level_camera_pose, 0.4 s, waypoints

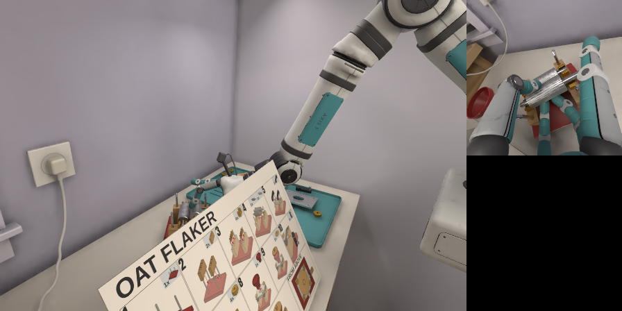R -77 382 587, -86 52 -1, 51 85 14, 27, tips 0 -21 146, 95 -31 143, 11 19 145, -12 17 146, -89 -29 145. Base. Camera 1259, 1 36 93, 100 -4 0
R481595397414552499551585514027t500500500i500500500m500500500r500500500l500500500 B500500500

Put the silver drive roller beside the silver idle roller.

R481597397414552499551585514012t498522486i505499496m507486496r500481491l499500500
